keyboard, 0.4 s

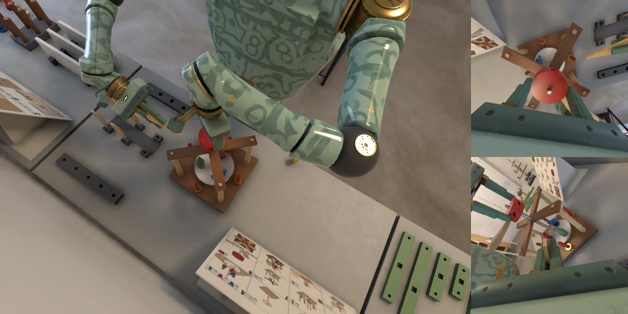R -185 639 379, 75 45 -48, -65 58 -49, 4. L -34 574 309, 0 100 -1, -45 0 89, 67. Base. Camera 832, 4 92 40, 100 -5 0

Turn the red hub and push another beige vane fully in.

R> d32 r39 w2 k1 e14 l23 x4 L> x10
